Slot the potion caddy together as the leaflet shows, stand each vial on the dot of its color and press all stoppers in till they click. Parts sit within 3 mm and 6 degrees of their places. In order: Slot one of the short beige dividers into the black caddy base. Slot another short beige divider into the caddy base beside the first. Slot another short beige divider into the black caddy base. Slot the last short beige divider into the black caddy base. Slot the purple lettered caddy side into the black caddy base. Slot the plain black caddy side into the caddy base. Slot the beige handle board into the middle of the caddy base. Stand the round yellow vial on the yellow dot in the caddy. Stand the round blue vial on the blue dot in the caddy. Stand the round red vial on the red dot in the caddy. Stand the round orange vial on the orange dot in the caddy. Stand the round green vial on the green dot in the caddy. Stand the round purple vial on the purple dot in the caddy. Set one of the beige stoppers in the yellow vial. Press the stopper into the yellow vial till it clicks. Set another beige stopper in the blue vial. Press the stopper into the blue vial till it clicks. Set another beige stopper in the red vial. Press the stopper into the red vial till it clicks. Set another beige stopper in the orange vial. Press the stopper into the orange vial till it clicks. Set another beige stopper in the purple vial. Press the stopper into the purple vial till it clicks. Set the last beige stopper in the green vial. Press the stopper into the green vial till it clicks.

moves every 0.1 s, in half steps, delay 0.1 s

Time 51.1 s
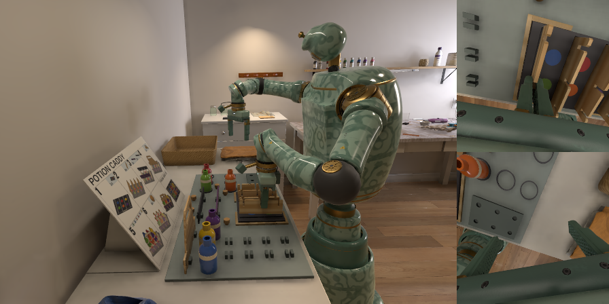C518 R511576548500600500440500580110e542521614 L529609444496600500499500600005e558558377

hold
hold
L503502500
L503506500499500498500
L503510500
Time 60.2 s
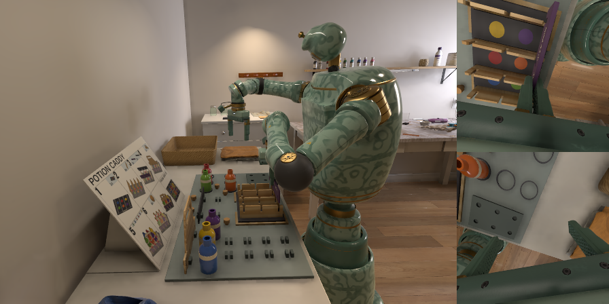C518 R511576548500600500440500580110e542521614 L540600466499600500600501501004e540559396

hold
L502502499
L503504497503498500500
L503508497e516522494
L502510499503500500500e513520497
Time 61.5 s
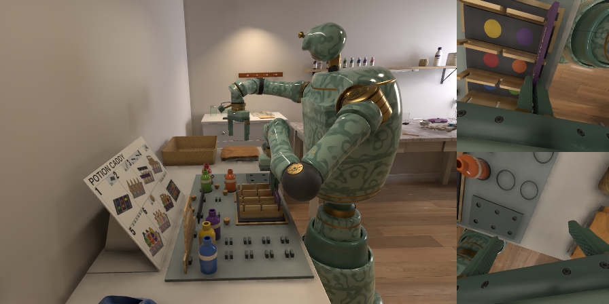C518 R511576548500600500440500580110e542521614 L540605466499600502600501502004e545565394

L502510499
L502512499
L500512500
L500510500
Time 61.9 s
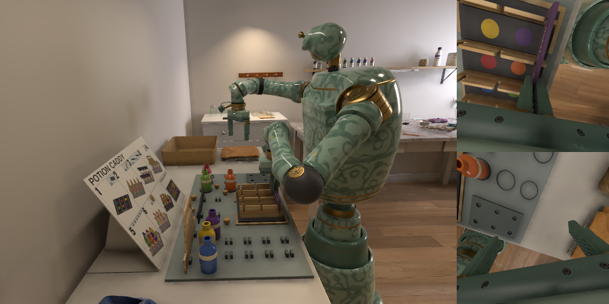C518 R511576548500600500440500580110e542521614 L541607466499600502600501501004e546567394

L500510500
L502510499
L502510499
L501510502
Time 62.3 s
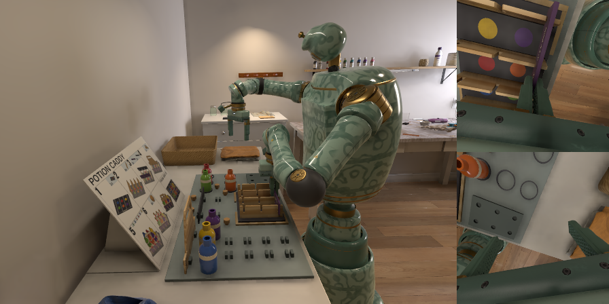C518 R511576548500600500440500580110e542521614 L540610466499600502600501502004e547569394

L501510502
L500510500
L502510499
L502508499
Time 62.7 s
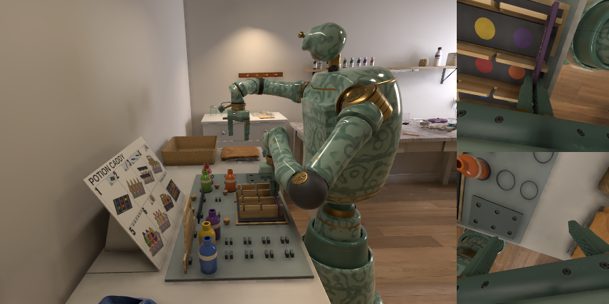C518 R511576548500600500440500580110e542521614 L541612466499600502600501501004e549571394

L500506500e507510502
Le508510501
hold
hold
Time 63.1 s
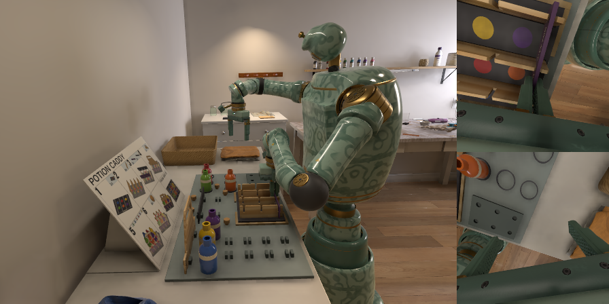C518 R511576548500600500440500580110e542521614 L541613466499600501600501501004e549572395

L500500500500500500500
hold
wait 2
L500500500500500500524
hold
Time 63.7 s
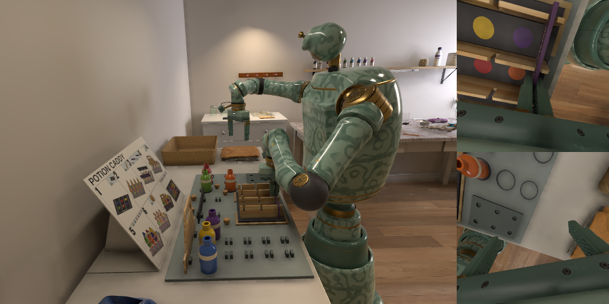C518 R511576548500600500440500580110e542521614 L540613466499600501600501501004e549572395

hold
hold
L503496500
L503488500
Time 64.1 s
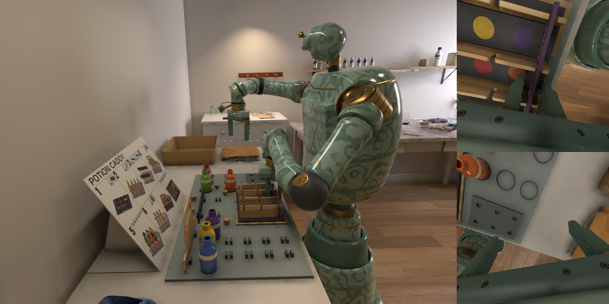C518 R511576548500600500440500580110e542521614 L540613466499600501600501501028e549572395

L500476500
L497458500
L487452498
L465468493
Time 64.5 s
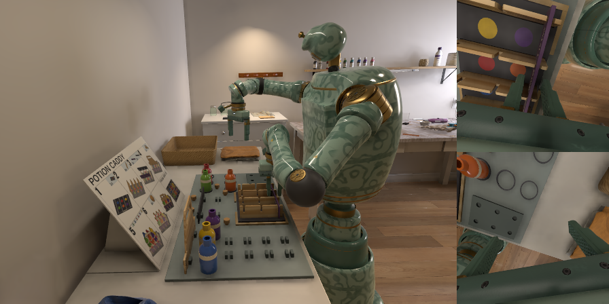C518 R511576548500600500440500580110e542521614 L540608466499600501600501502028e546568395

L438486490e498494494
L412496486
L393500484
L384500481
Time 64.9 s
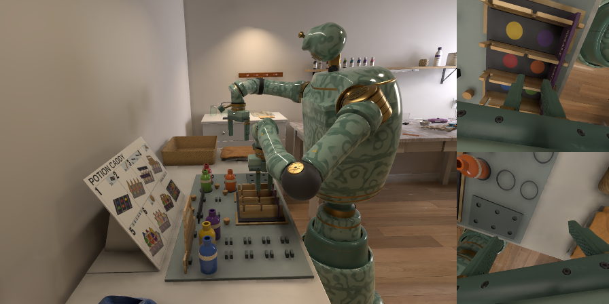C518 R511576548500600500440500580110e542521614 L528604464500600501600500501028e544564394

L382500480e487504525
L380498480e483506533
L381500481e477504541
L379500482e472500548
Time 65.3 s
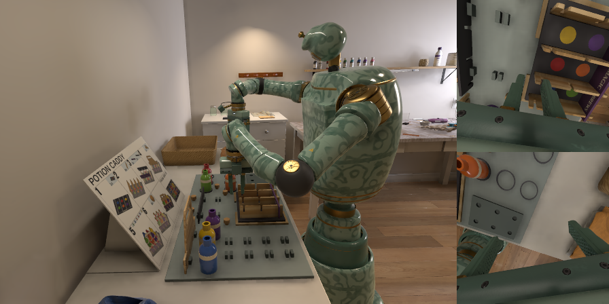C518 R511576548500600500440500580110e542521614 L503604460501600501600499501028e541564399

L388500483e471496552
L401500483e472492550
L426502487500500503500e478492542
L454506492e486498530
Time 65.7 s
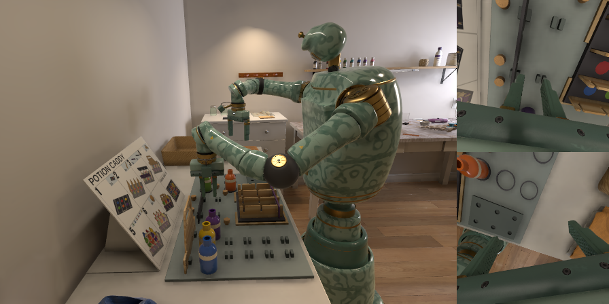C518 R510576548500600500440500580110e542521614 L480604456501600501600499501028e534563410

L479508497
L493506498
hold
hold
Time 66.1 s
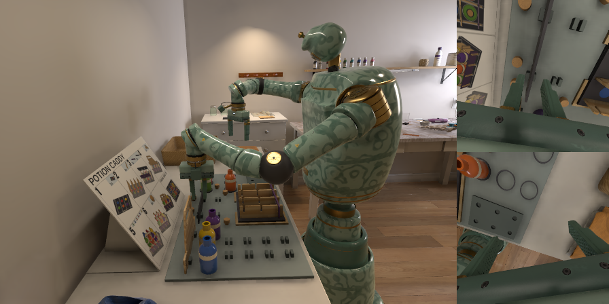C518 R511576548500600500440500580110e542521614 L473606455500600501600500501028e533563414

L500510518
L499524535498500501500
L499534548
L501536550
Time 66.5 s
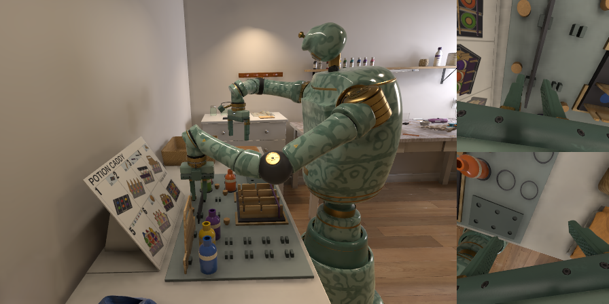C518 R511576548500600500440500580110e542521614 L473608458500600501600500501028e532564417

L502532533
L500524513
L500516500
L500510500
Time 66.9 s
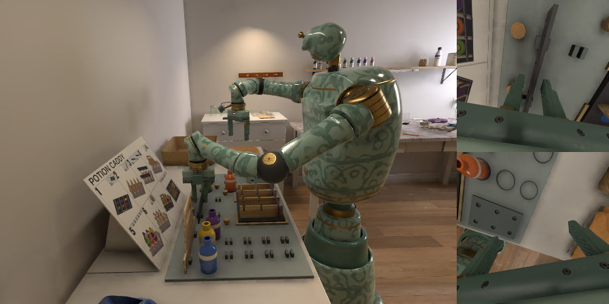C518 R511576548500600500440500580110e542521614 L473615465500600500600500501028e532566423

hold
L501500502
L503500500498500501472
hold
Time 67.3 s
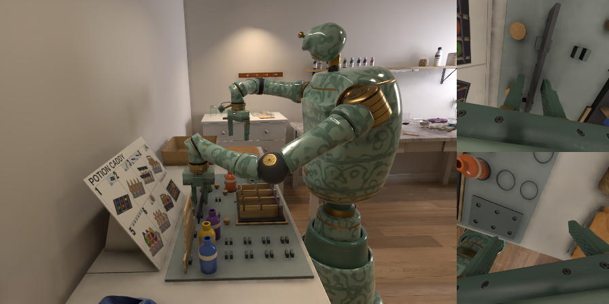C518 R511576548500600500440500580110e542521614 L473616465500600500600500501028e532567423

L502498499500500500500
hold
hold
hold
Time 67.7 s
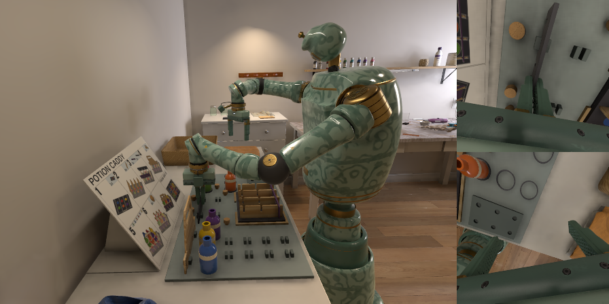C518 R511576548500600500440500580110e542521614 L473616465499600500600501501004e532567423

L500488500
L500472500
L508442501
L524416500
